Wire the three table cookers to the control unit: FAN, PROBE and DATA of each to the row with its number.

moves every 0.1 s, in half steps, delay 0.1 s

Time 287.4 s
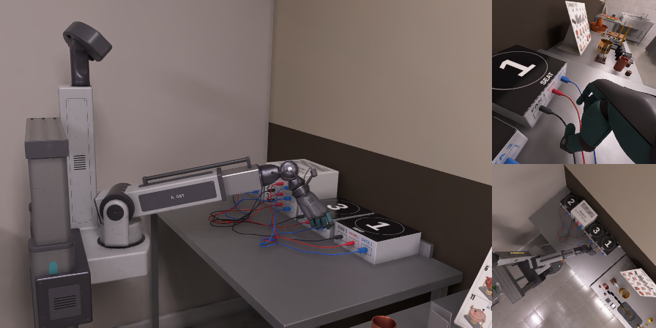C514 R570643631532590528548510413022t516519606i516577605m506536584r491531576l482531567e514602638

R470476486
R484486491
R493494495
hold
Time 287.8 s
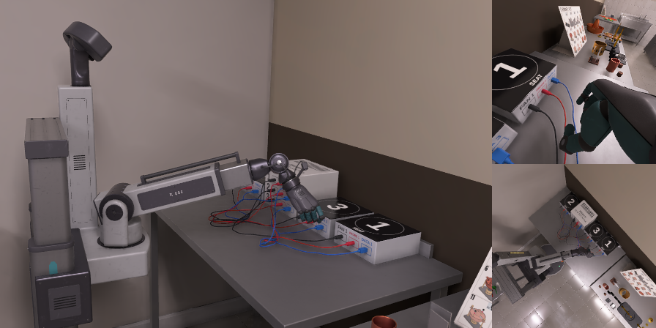C514 R562637627532591528548510413023t516519606i516577605m506536586r491531578l482532570e507597635

hold
hold
hold
hold
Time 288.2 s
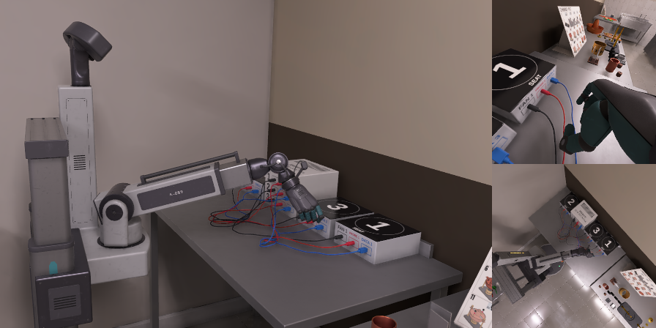C514 R562637627532591528548510413023t516519606i516577605m506536586r491531578l482532570e506597635

hold
hold
hold
hold
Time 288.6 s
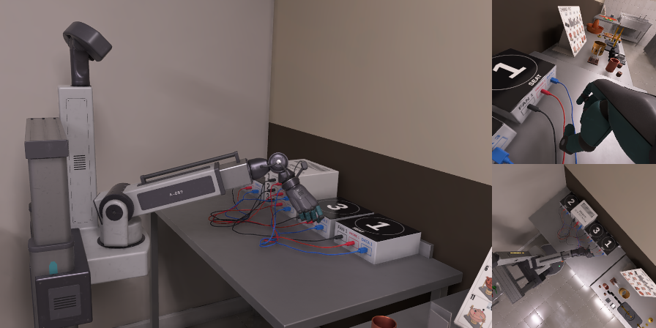C514 R562637627532591528548510413023t516519606i516577605m506536586r491531578l482532570e506597635

done
